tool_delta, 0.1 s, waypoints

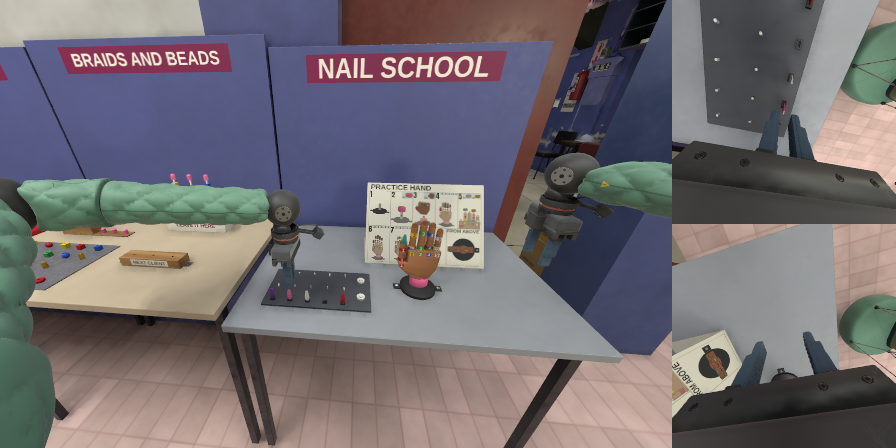R 513 339 521, 0 100 0, -11 0 -99, 53. L -129 427 542, 0 100 0, -9 0 -100, 14. Camera 521, 0 44 90, 100 0 0

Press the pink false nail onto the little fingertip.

R500500501500500500500 L491502516501500500500
